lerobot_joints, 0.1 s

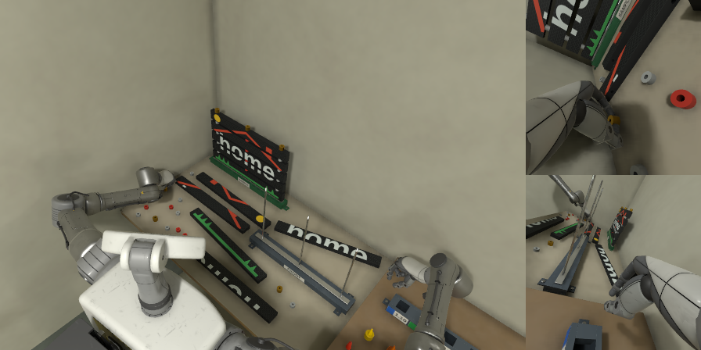R joints 47 60 -29 67 113 -77 -57, 690 -410 137, -2 24 -97, 42 88 21, 4, tips 16 36 135, 17 65 136, 7 47 80, -11 43 71. L joints 20 72 -41 86 34 -38 24, 630 642 8, 6 40 -91, -99 13 0, 6, tips 17 -36 122, 18 -68 123, 7 -47 73, -11 -44 65. Torso joints 702. Base. Camera -178 -396 1270, 62 39 -68, 56 -83 4
{"right_j1.pos": 46.9, "right_j2.pos": 60.0, "right_j3.pos": -29.3, "right_j4.pos": 67.4, "right_j5.pos": 113.0, "right_j6.pos": -77.1, "right_j7.pos": -57.3, "right_grip.pos": 3, "right_thumb_x.pos": 16.2, "right_thumb_y.pos": 36.4, "right_thumb_z.pos": 134.7, "right_index_x.pos": 16.7, "right_index_y.pos": 65.1, "right_index_z.pos": 136.0, "right_middle_x.pos": 6.8, "right_middle_y.pos": 47.1, "right_middle_z.pos": 80.0, "right_ring_x.pos": -10.9, "right_ring_y.pos": 43.3, "right_ring_z.pos": 71.2, "left_j1.pos": 19.5, "left_j2.pos": 71.8, "left_j3.pos": -40.8, "left_j4.pos": 86.5, "left_j5.pos": 33.7, "left_j6.pos": -37.5, "left_j7.pos": 24.3, "left_grip.pos": 5, "left_thumb_x.pos": 17.3, "left_thumb_y.pos": -35.8, "left_thumb_z.pos": 121.8, "left_index_x.pos": 18.4, "left_index_y.pos": -68.5, "left_index_z.pos": 123.5, "left_middle_x.pos": 7.0, "left_middle_y.pos": -47.0, "left_middle_z.pos": 72.7, "left_ring_x.pos": -10.9, "left_ring_y.pos": -43.7, "left_ring_z.pos": 64.6, "t1.pos": 701.8, "forward.pos": 0.0, "left.pos": 0.0, "turn_left.pos": 0.0}

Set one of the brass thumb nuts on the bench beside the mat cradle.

{"right_j1.pos": 46.8, "right_j2.pos": 60.1, "right_j3.pos": -29.2, "right_j4.pos": 67.5, "right_j5.pos": 113.0, "right_j6.pos": -77.1, "right_j7.pos": -57.3, "right_grip.pos": 4, "right_thumb_x.pos": 16.0, "right_thumb_y.pos": 36.5, "right_thumb_z.pos": 134.7, "right_index_x.pos": 16.7, "right_index_y.pos": 65.2, "right_index_z.pos": 135.2, "right_middle_x.pos": 6.7, "right_middle_y.pos": 47.0, "right_middle_z.pos": 80.6, "right_ring_x.pos": -10.9, "right_ring_y.pos": 43.3, "right_ring_z.pos": 71.3, "left_j1.pos": 18.9, "left_j2.pos": 73.5, "left_j3.pos": -40.1, "left_j4.pos": 91.6, "left_j5.pos": 32.8, "left_j6.pos": -40.6, "left_j7.pos": 25.9, "left_grip.pos": 0, "left_thumb_x.pos": 17.3, "left_thumb_y.pos": -37.8, "left_thumb_z.pos": 121.8, "left_index_x.pos": 18.3, "left_index_y.pos": -65.4, "left_index_z.pos": 122.5, "left_middle_x.pos": 7.0, "left_middle_y.pos": -48.0, "left_middle_z.pos": 70.7, "left_ring_x.pos": -10.9, "left_ring_y.pos": -44.4, "left_ring_z.pos": 62.9, "t1.pos": 701.9, "forward.pos": 0.0, "left.pos": 0.0, "turn_left.pos": 0.0}
